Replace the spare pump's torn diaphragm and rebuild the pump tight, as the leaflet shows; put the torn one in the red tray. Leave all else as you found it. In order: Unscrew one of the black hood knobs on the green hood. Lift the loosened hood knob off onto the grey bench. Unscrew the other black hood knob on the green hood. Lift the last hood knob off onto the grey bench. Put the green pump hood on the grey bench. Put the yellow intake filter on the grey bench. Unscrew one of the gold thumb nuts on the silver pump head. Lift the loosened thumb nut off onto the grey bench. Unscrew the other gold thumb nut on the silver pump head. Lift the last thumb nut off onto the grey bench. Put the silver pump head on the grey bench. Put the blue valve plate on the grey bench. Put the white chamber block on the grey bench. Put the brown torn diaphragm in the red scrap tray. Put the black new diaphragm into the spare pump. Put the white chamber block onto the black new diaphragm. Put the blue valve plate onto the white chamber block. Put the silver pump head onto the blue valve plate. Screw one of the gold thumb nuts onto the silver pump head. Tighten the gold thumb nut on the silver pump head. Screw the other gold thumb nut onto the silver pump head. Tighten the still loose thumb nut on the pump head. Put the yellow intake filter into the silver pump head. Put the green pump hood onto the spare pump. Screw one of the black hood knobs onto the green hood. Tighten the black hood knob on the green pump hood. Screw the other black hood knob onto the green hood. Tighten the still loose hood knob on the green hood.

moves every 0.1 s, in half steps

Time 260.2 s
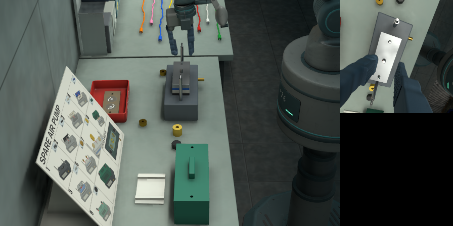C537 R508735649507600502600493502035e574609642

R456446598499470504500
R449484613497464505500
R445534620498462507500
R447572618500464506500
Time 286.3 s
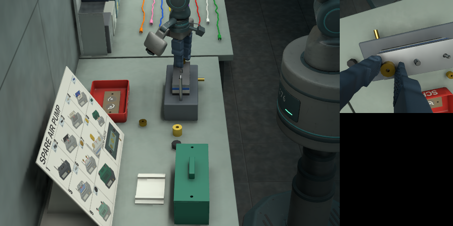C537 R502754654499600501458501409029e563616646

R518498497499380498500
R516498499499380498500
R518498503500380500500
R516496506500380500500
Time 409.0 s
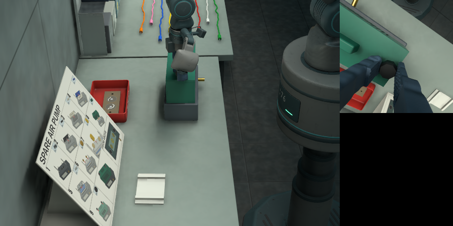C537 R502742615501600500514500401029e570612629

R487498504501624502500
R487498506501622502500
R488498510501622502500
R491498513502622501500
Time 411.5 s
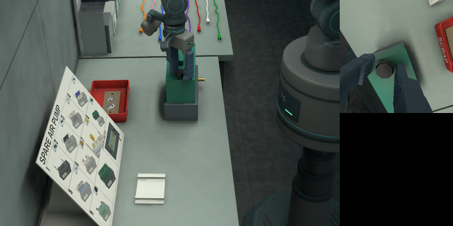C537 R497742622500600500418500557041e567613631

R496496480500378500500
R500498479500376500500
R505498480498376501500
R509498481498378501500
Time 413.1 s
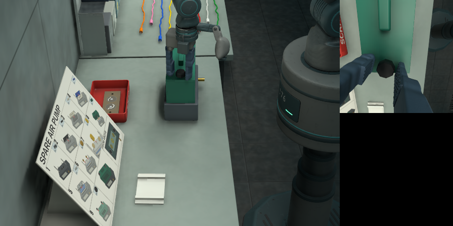C537 R506742618499600500598501480041e573610630

R502496520502376499500
R495496518502376499500
R490498517500378500500
R490498515500386500500
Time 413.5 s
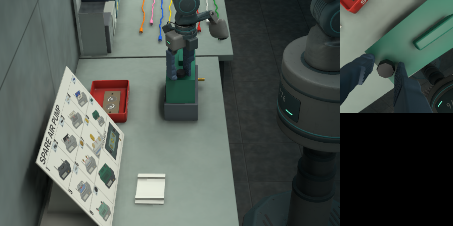C537 R505742622499600500577500564041e572610632

R491498511502400499500
R491498505502428499500
R494498495500466500500
R498498492500492500460
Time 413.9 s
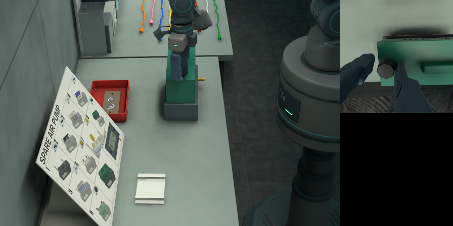C537 R503742623500600500534500594041e571611632

hold
hold
hold
R504496499501518502500
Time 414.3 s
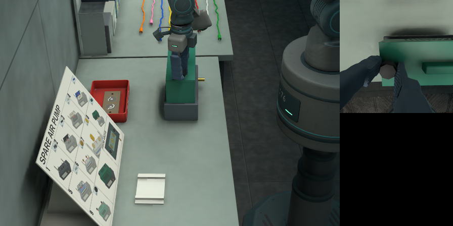C537 R503742623500600501535499594029e571611632

R509496495501552502500
R510498493499584502500
R512496490498606501500
R511496486498618501500
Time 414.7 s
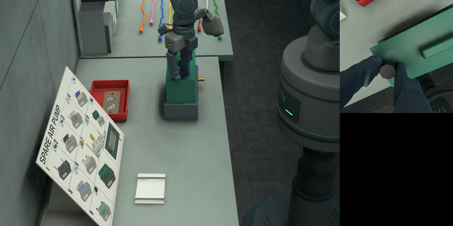C537 R504742622499600501578500563029e572610631

R508496485498624501500
R506496484498624501500
R501496483498622501500
R497496484499622502500
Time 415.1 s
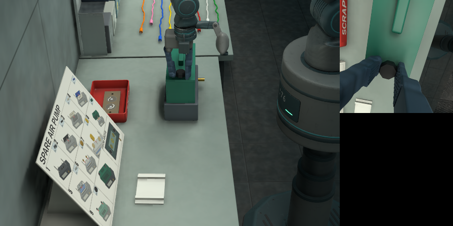C537 R505742618500600501598500480029e572610630

R494496485499622502500
R490496486499624502500
R488496489499624502500
R486496494499622502500
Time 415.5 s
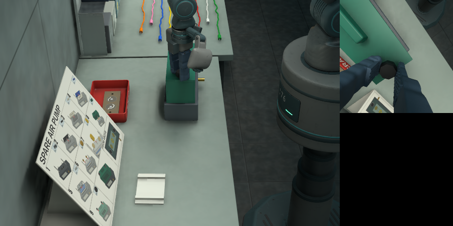C537 R503742616501600500546500411029e571611629

R484496496501622502500
R484496501501624502500
R485496504501624502500
R486496508501622502500
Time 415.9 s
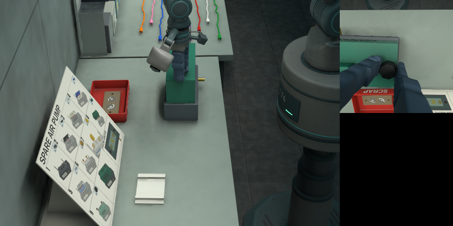C537 R500742616501600500460500408029e569613629

R489496512501622502500
R491496513502622501500
R494496516502622501500
R499496517502624501500
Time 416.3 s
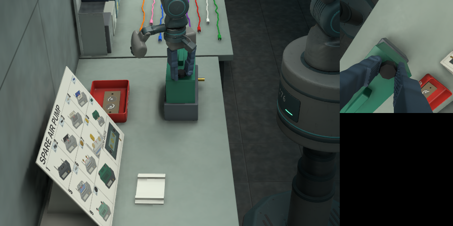C537 R498742618500600499404500473029e568613630

R501496516502624501500
R505496517502622499500
R509496516502622499500
R512496513502614499500
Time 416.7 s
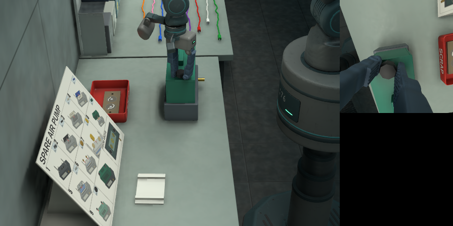C537 R498742621499600499418500558029e568613631

R511496509502600499500
R510496505502572499500
R507496502502536499500
hold
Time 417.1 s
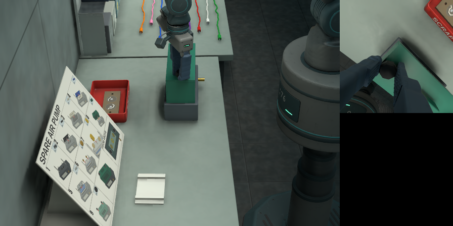C537 R500742622499600500458500591029e569612632

hold
R502496501502498499512
hold
hold
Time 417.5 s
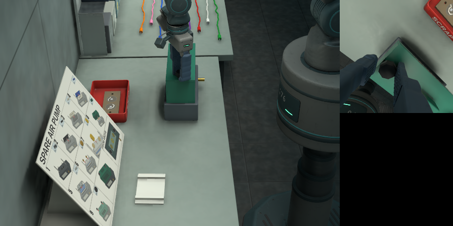C537 R500742623499600500458500591041e569612632

hold
R501498498500496500500
R498498501500478500500
R492498502500454500500
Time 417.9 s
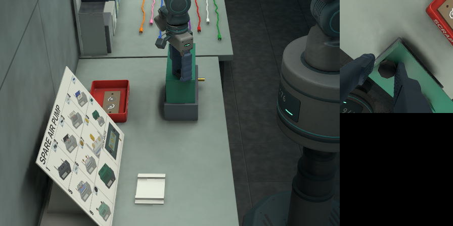C537 R499742623500600500449500586041e569612632

R489498497500422500500
R488498489500396500500
R493498483500384500500
R496498480500380500500
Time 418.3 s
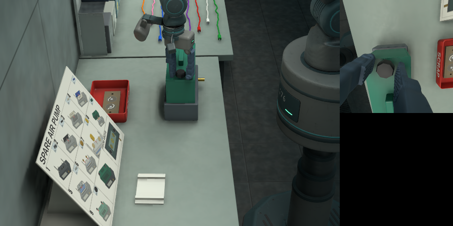C537 R497742620500600501404500529041e567613631

R498496480500380500500
R503496480500380500500
R510498483498382501500
R514498483498382501500
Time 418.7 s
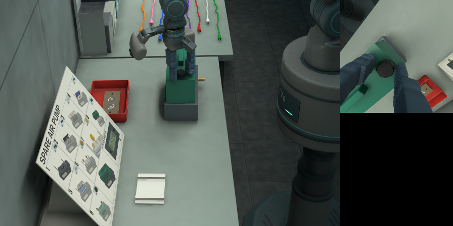C537 R498742617500600500416500446041e567613629

R514498485500382500500
R517496487500380500500
R521498492500380500500
R522496498499382498500
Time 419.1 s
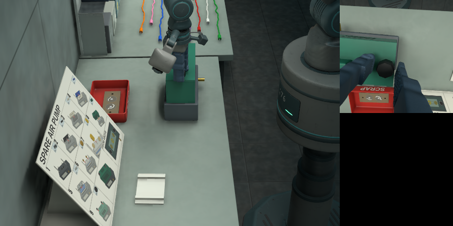C537 R501742614499600501486501401041e569612628

R521498500499382498500
R522498504499380498500
R521498508500380500500
R518496513500382500500
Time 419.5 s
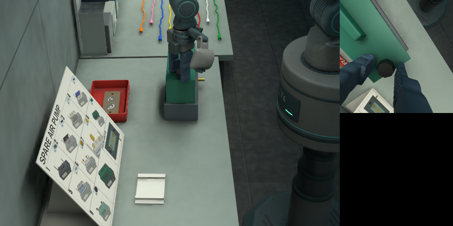C537 R505742615499600500566501425041e572611628

R515498516499382498500
R511498518499382498500
R508498519500380500500
R504498520500384500500
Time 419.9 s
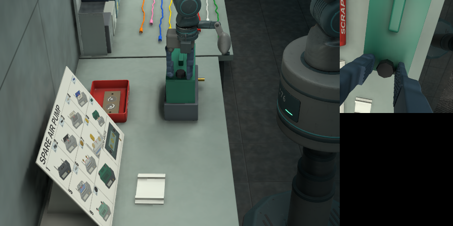C537 R506742619499600500600501501041e573610630

R501498516502406499500
R497496511502434499500
R497496503500466500500
R496498499500488500460
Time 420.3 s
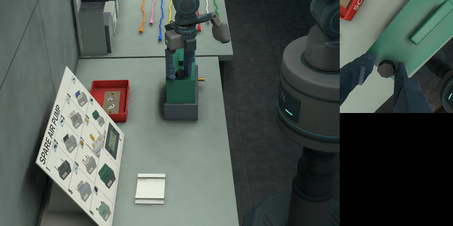C537 R505742621500600500591500541041e573610631

R497498497
R499498498
hold
R502498499501504502500
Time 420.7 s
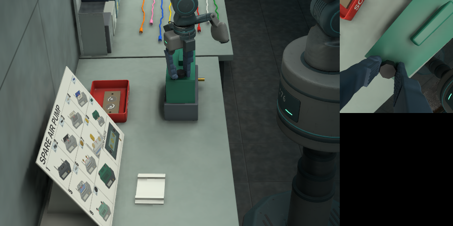C537 R505742621500600500591499541029e572610631

R503498497501522502500
R502498493501548502500
R503498489501580502500
R502498485499604502500
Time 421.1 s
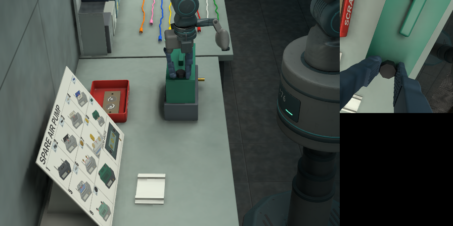C537 R505742619500600501600500499029e572610630

R497498484499616502500
R496498485499618502500
R492498488499618502500
R490498488501618502500
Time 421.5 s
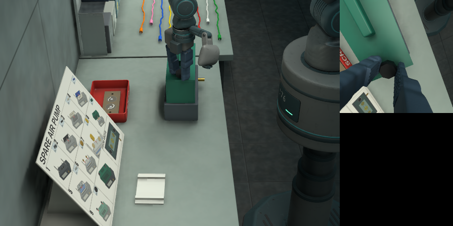C537 R504742616501600500565500424029e571611629

R488498493501620502500
R486498496501620502500
R485498498501618504500
R486498502501618504500
